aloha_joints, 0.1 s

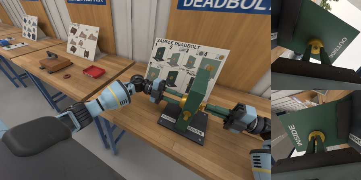R joints 61 4 -4 74 -85 87 21, 579 -57 139, 1 100 0, 0 0 -100, 8. L joints 68 27 -39 76 -50 65 24, 566 63 141, -2 -100 0, 22 0 97, 28. Torso joints 432. Base. Camera 172 44 491, 65 39 -65, 52 -86 0
[1.191, 0.471, -0.675, 1.330, -0.875, 1.142, 0.428, 0.26, 1.058, 0.075, -0.065, 1.297, -1.489, 1.519, 0.362, 0.07, 0.432, 0.000, 0.000, 0.000]

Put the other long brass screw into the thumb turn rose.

[1.191, 0.470, -0.676, 1.330, -0.875, 1.141, 0.428, 0.26, 1.060, 0.069, -0.071, 1.296, -1.494, 1.511, 0.363, 0.00, 0.432, 0.000, 0.000, 0.000]
